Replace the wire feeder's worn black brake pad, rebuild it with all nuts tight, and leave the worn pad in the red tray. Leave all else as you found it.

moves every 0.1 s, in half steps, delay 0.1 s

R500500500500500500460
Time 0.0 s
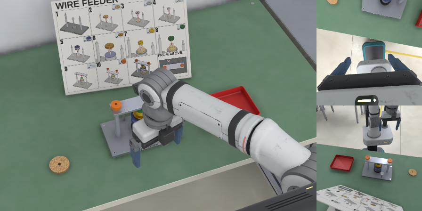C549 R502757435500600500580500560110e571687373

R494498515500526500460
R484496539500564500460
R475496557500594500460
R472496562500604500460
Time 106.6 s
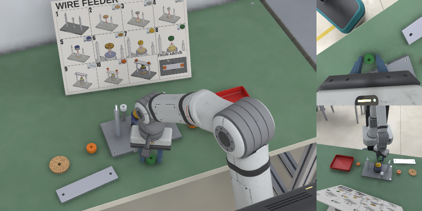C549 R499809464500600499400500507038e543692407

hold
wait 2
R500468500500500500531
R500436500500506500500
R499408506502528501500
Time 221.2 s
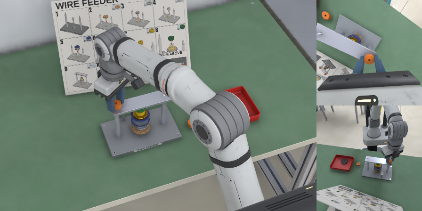C549 R473773485500600500442500418029e533699416

R500498500500400500508
R502498501500378500500
R502498501500376500500
R500500500500376500500
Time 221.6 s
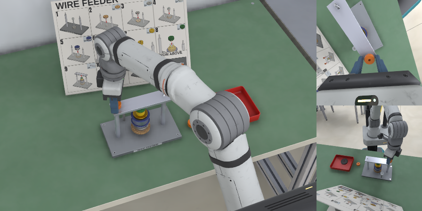C549 R473773485500600500505500400037e533699416

R498500499500376500500
R500500500500376500500
R501500498500374500500
R501500498500374500500
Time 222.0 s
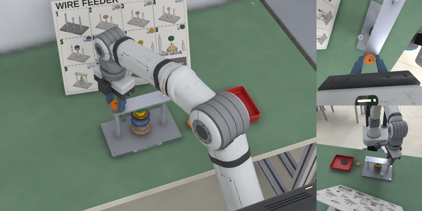C549 R473773485500600500581500441037e533699416

R500500500500376500500
R500500500500376500500
R500500500500376500500
R500498500500376500500
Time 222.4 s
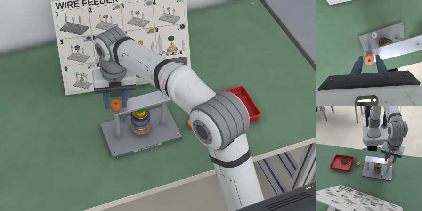C549 R473773485500600500599500516037e533699416

R500498500500376500500
R500500500500376500500
R500500500500376500500
R500500500500374500500
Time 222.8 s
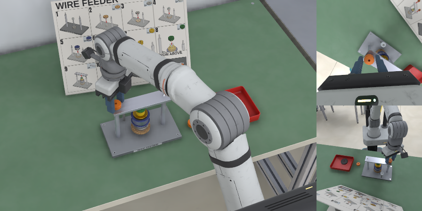C549 R473773485500600500550501587037e533699416

R502500501500374500500
R500500500500376500500
R500498500500376500500
R501498498500376500500
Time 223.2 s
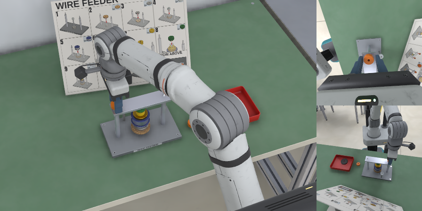C549 R473773485500600499453501588037e533699416

R501500498502376501500
R500500500502376501500
R500500500500376500500
R500500500500374500500
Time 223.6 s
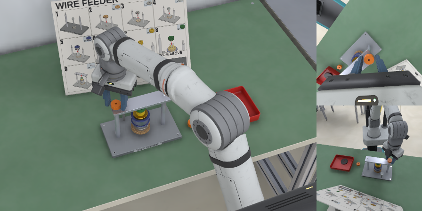C549 R473773485500600500402500519037e533699416

R500500500499382502500
R500498500500426500500
R502500501500472500500
R500500500
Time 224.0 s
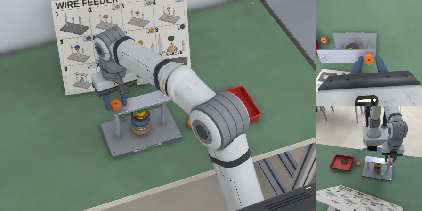C549 R473773485500600500411500454037e533699416

hold
R500498500500500500500
hold
R500500500500526500481
R501500498500574500500
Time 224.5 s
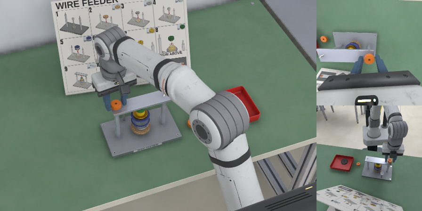C549 R473773485500600500411500454037e533699416

R501500498500610500500
R500500500500624500500
R500500500500626500500
R500500500500624500500
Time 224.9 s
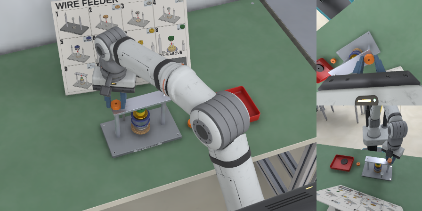C549 R473773485500600500400500507029e533699416

R500500500500624500500
R500500500500624500500
R498500499498626499500
R497500501498626499500
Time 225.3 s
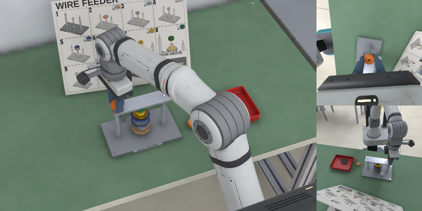C549 R473773485500600500453500588029e533698416

R497500501500624500500
R499500502500624500500
R499500502500624500500
R499500502500624500500
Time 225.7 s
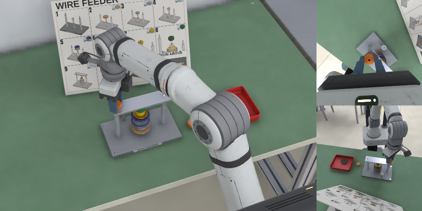C549 R473773485500600500539500592029e533698416

R499500502500626500500
R499500502500626500500
R499500502500624500500
R499500502500624500500
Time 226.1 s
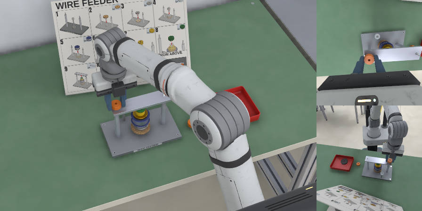C549 R473773485500600500596500526029e533698416

R499500502500624500500
R499500502500626500500
R499500502500626500500
R499500502500624500500
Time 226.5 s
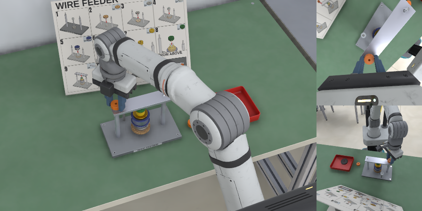C549 R473773485500600500587500451029e533699416

R499500502500624500500
R499500502500624500500
R500500500500626500500
R500500500500626500500
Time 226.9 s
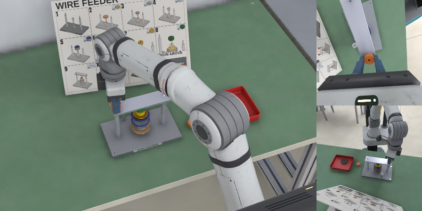C549 R473773485500600500505500400029e533699416

R500500500500598500500
R500500500500550500500
hold
hold
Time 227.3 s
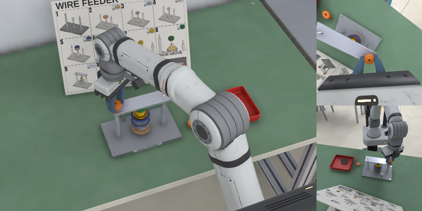C549 R473773485500600500444500417029e533699416

hold
R500500500500450500510
R500500500500400500508
R500498500500378500500
